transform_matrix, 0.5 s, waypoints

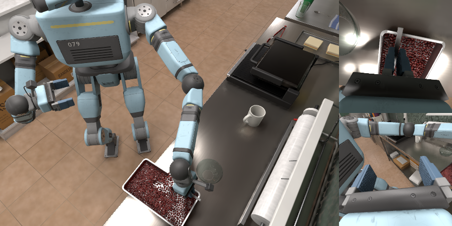R 465 -54 378, -29 95 -7, 96 29 -5, 94. L 823 372 91, 19 22 -96, 75 -66 0, 9. Camera 1101 253 1023, -59 8 -80, 15 99 0
right matrix: 0.029 0.956 -0.291 0.465 0.081 0.288 0.954 -0.054 0.996 -0.052 -0.069 0.378; gripper: 0.094
left matrix: 0.635 0.749 0.190 0.823 0.717 -0.663 0.217 0.372 0.288 -0.002 -0.958 0.091; gripper: 0.009

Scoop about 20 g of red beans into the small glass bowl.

right matrix: 0.029 0.956 -0.291 0.465 0.082 0.288 0.954 -0.054 0.996 -0.052 -0.070 0.378
left matrix: 0.795 0.558 0.240 0.831 0.535 -0.830 0.157 0.430 0.287 0.003 -0.958 0.098; gripper: 0.000
